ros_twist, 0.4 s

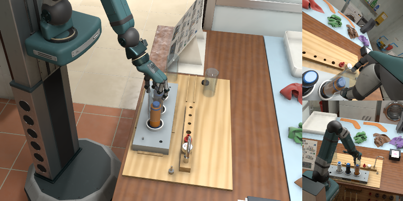R 514 -56 217, -1 0 -100, 99 -15 0, 34, tips 15 14 124, 15 81 125, 6 45 63. Base. Camera 923 -1009 1096, -31 68 -66, 90 43 3

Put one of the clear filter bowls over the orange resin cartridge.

twist: {linear: {x: -0.001, y: -0.001, z: -0.075}, angular: {x: 0.00, y: 0.00, z: 0.00}}
gripper: {position: 0.018}
thumb: {thumb_x: 0.000, thumb_y: 0.000, thumb_z: 0.000}
index: {index_x: 0.000, index_y: 0.000, index_z: 0.000}
middle: {middle_x: 0.000, middle_y: 0.000, middle_z: 0.000}
cmd_vel: {linear: {x: 0.000, y: 0.000}, angular: {z: 0.000}}
